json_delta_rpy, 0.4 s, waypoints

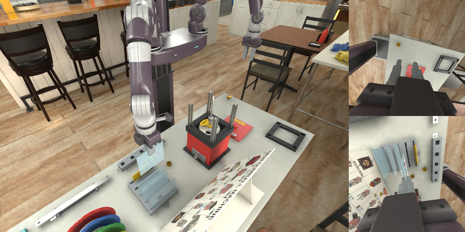R 434 -509 222, -3 2 -100, -100 2 3, 2. L 354 311 321, 0 0 -100, 100 5 0, 30. Base. Camera 835 -743 772, -57 52 -64, 69 73 -2

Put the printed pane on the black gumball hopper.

{"right": {"position": {"x": 31.8, "y": 113.5, "z": 91.3}, "rotation": {"roll": -0.3, "pitch": 0.0, "yaw": 0.0}, "grip": 0.00}, "left": {"position": {"x": 0.5, "y": 0.8, "z": -0.3}, "rotation": {"roll": -0.1, "pitch": 0.0, "yaw": 0.0}}, "base": {"forward": 0.1, "left": -0.1, "turn_left": 0.0}}
